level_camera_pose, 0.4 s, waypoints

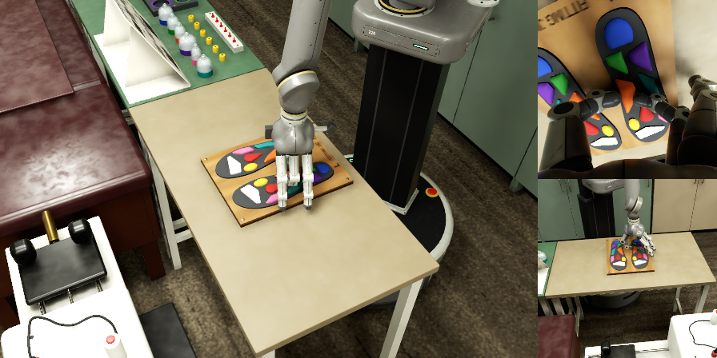R 47 963 948, -2 100 -4, 9 -4 -100, 18, tips 0 -22 158, 30 105 171, 0 19 160, -30 105 171. Base. Camera 986, 0 72 69, 100 1 0
R512741487498600496509496400018t500500500i500500500m500500500r500500500 B500500500

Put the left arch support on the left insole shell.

R512741487496600496509497400023t500497500m500503500
